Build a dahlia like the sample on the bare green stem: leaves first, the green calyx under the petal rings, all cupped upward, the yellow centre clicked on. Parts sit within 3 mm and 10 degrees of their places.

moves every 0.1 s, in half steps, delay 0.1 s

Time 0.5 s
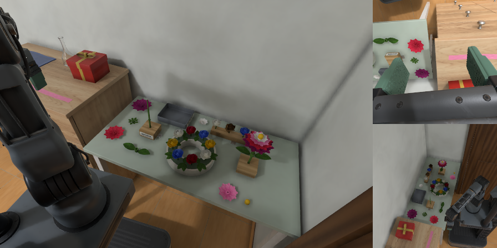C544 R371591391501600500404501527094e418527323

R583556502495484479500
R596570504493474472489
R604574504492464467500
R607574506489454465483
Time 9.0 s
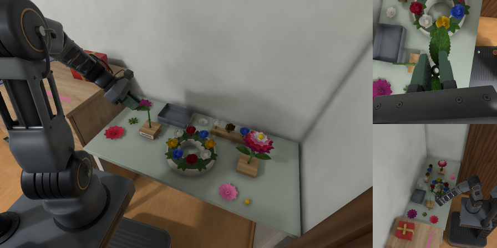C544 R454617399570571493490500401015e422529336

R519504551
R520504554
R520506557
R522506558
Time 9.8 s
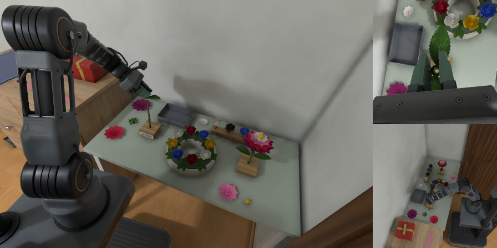C544 R462620421570571492489500401015e425537355

R502522501
R500520500
R500520500
R498522499
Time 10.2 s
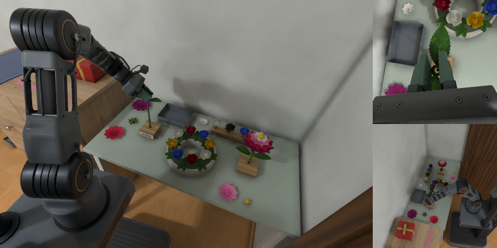C544 R463625423570571492490500401015e425539358

R498514499
R500504500
hold
hold
R500502500501500498500
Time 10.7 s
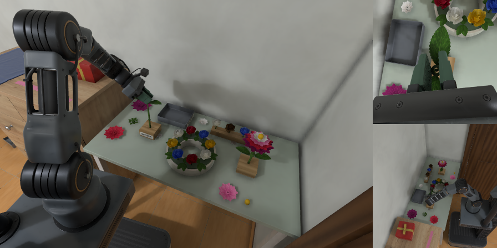C544 R463628422570571493490500401015e425540360

R501506498503500500500
R501510498504500501500
R501510498506500499500
R500512497506500499500
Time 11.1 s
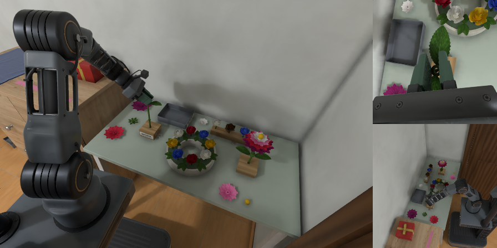C544 R463629422570571494490502401015e425540360

R500512497
R500510500503500500500
R500510500506500499500
R500510497
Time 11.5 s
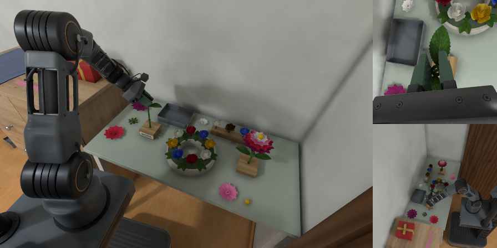C544 R463632422571571497490506401015e425540360

R500512497503500500500
R500512500
R500510500
R500510500
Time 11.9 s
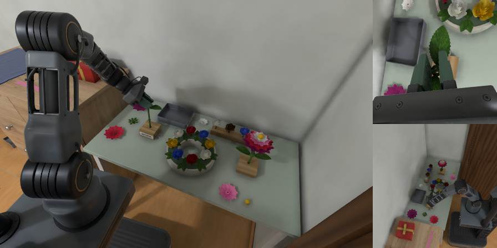C544 R463634422571570498490508401015e425540361

R500510500
R500510500
R500508500
R502506501
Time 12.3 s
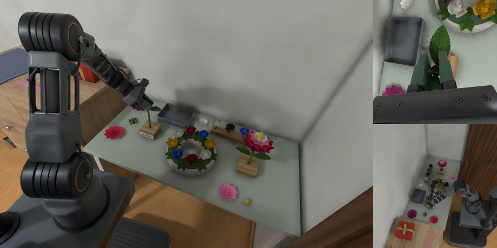C544 R463636422571570498490508401015e425541362

R502504504
R501504506
R501504506
hold
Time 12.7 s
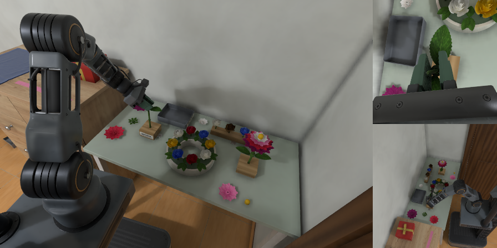C544 R463637422571570498490507401015e425542363

R500502500497500500500
R500506500492500501500
R500510500489500502500
R501508498490500500500
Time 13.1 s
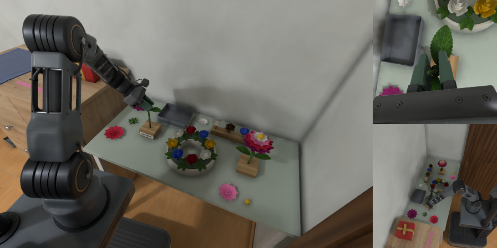C544 R463638422570571495490503401015e425543364

hold
hold
hold
R500512500500500500492
R500526500500500500492
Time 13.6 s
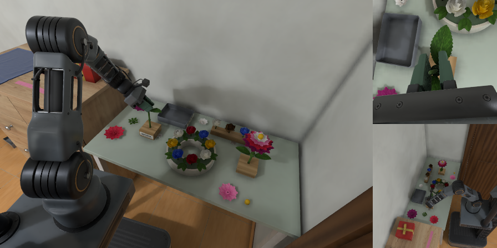C544 R463639422571571493490500401015e425544366

R500532500500500500492
R500534500
R500534500
R500534500
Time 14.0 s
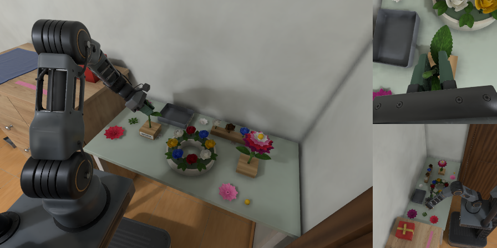C544 R463645422571571493490500401015e425547369

R500542500
R503546500499500502511
R504540498
hold
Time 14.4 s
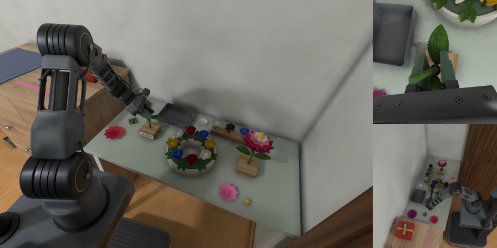C544 R463652422570571492490499401023e425550373

hold
hold
hold
R500498500
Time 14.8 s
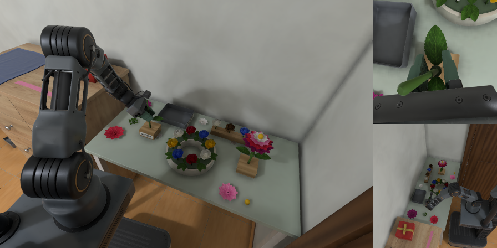C544 R463653422570571492490500401025e425551373

hold
hold
hold
hold
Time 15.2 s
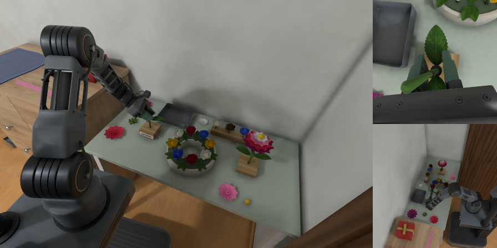C544 R463653422570571492490500401025e425551373

hold
hold
hold
hold
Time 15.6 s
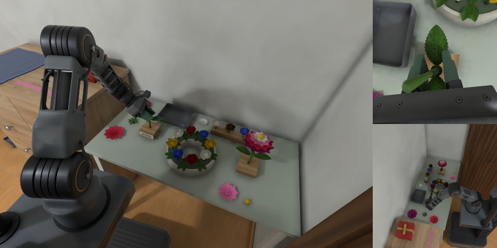C544 R463652422570571492490500401025e425551373

hold
hold
hold
hold
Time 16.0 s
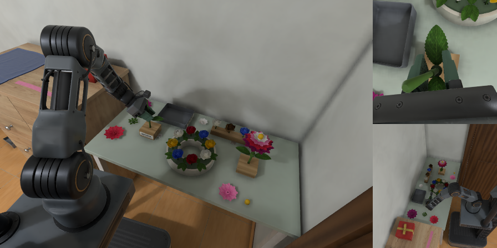C544 R463652422570571492490500401025e425551373

R484488501
R466474505500500500512
R446458510503498500500
R436450520506494499522
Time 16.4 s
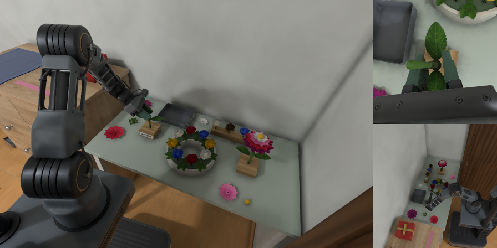C544 R460650423570571493490500401025e424549372

R445452559514482498500
R457458602524470495514
R460466619528464493500
R457472622529460491513
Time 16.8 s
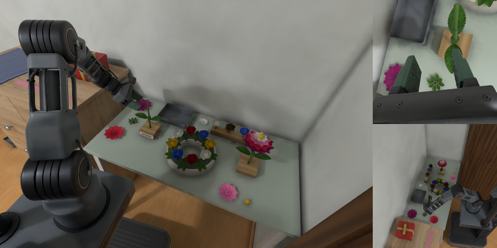C544 R449640432572570505500508400051e418547369

R469492624524454488500
R483514614518446486506
R492538561502440487500
R494556498486438485500
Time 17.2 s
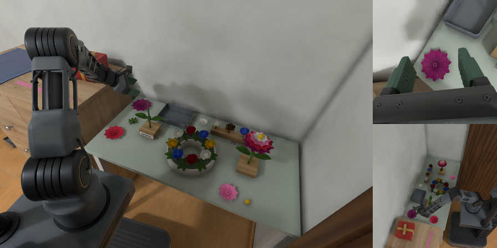C544 R441637462568558545538525411069e415553375

R493570445475444489500
R489580420468454496500
R488578425468462499500
R488572442476472499500
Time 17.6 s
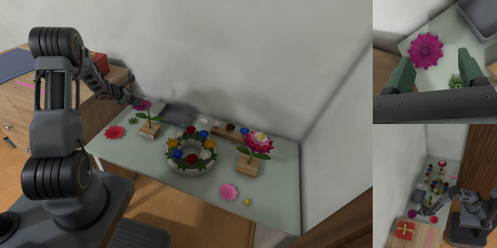C544 R438652454550563559572508431069e418552374

R492560467486484499500
R495540489
R498520499
R500506500
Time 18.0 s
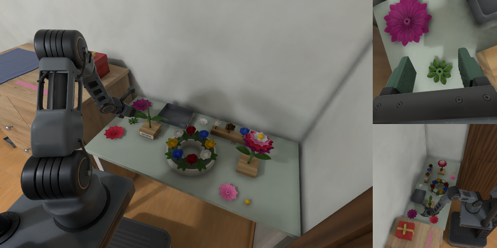C544 R436665445542570558581500442069e418555376

hold
hold
R500514497
R498528496
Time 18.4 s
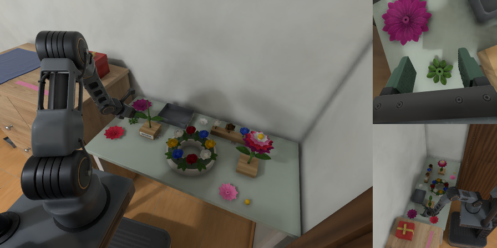C544 R436666445542570558581500441069e418555377

R498532496
R498528496
R500522497
R500520500
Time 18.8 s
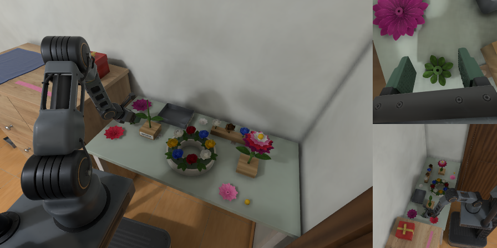C544 R436672444542570558581500441069e418560380

R500518500
R500516500
R500508500
hold
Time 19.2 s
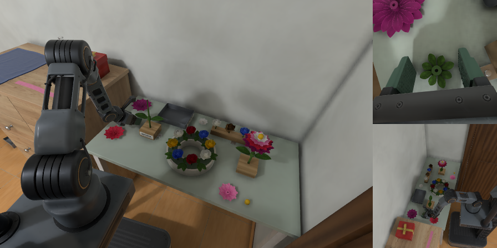C544 R436676444542570558581500441069e418563382

hold
R500500500499500502497
hold
R500500500500500500500
R500500500500500500497
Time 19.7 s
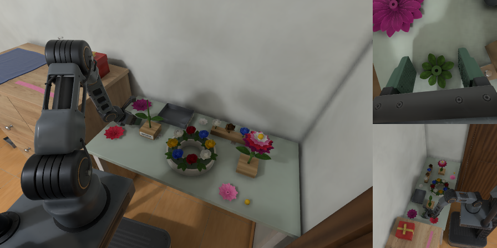C544 R436676444541571557581500441066e418563382

hold
R500500500500500500497
hold
R500500500500500500497
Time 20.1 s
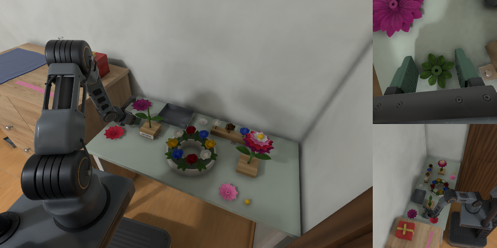C544 R436676444541571557581500441060e418563382

hold
hold
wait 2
R491486486
R480472470
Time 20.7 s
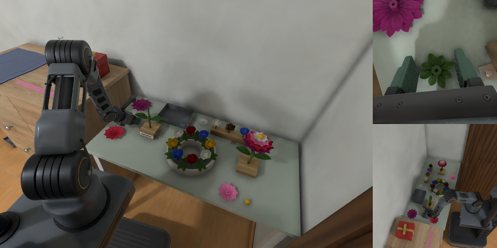C544 R436676444541571557581500441059e418563382

R468456456
R463446446500498497500
R464430441495496494500
R473418443493496492500
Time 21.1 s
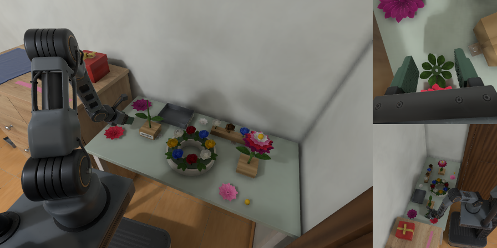C544 R430667435541570558581500442059e414553375

R490408456496500492500
R509402472498506493500
R523398485498512496500
R534398495500514500500
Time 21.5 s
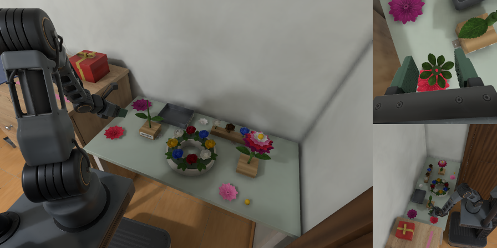C544 R427644425546570555581493441059e414539357

R536400504502516504500
R537404514502516507500
R541420522504516508500
R542442524505514506500
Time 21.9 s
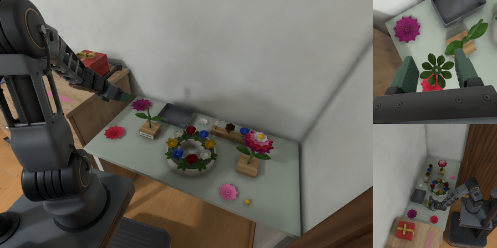C544 R435623427550571550573497432059e419531341

R532480521503508502500
R518512516
R508518509
hold
